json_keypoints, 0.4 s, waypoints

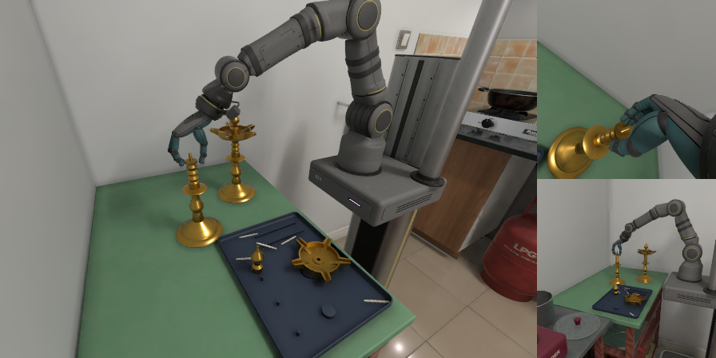R 564 -67 223, -1 -1 -100, 97 -23 -1, 32, tips 12 17 105, 18 61 106, 3 62 106. Base. Camera 664 483 467, -44 -76 -48, -88 48 4
{"arm": {"points": [564.5, -65.7, 343.1, 538.2, -60.4, 223.2, 588.9, -72.7, 222.9], "thumb": [12.0, 16.8, 105.0], "index": [17.8, 61.4, 105.8], "middle": [2.8, 61.7, 105.7]}, "base": [0.0, 0.0, 0.000]}

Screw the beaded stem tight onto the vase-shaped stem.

{"arm": {"points": [564.0, -67.5, 345.0, 543.1, -84.1, 225.1, 584.1, -51.7, 224.9], "thumb": [12.1, 16.9, 105.0], "index": [17.8, 61.1, 105.8], "middle": [2.9, 61.7, 105.7]}, "base": [0.2, -0.1, 0.000]}
